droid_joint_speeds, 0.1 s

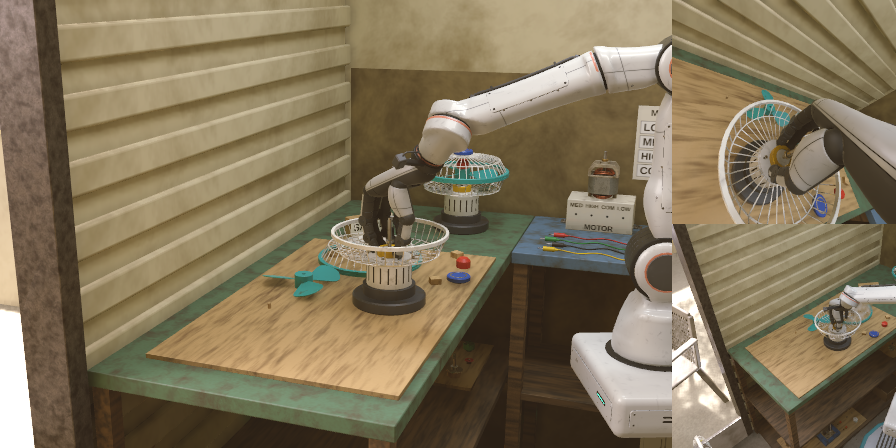R joints 12 -7 119 -47 48 46, 550 -169 983, 2 0 -100, 64 -76 1, 40, tips 23 34 176, 30 93 178, 6 98 178, -18 90 173, -40 93 155. Torso joints 412. Camera 665 1515 1490, -1 -96 -26, -100 1 0

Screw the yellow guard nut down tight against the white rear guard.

[-0.11, 0.09, -0.11, -0.27, 0.35, 0.37, 0.84, 0.000, 0.000, 0.000, 0.000, 0.000, 0.000, 0.000, 0.000, 0.000, 0.000, 0.000, 0.000, 0.000, 0.000, 0.000, 0.000]
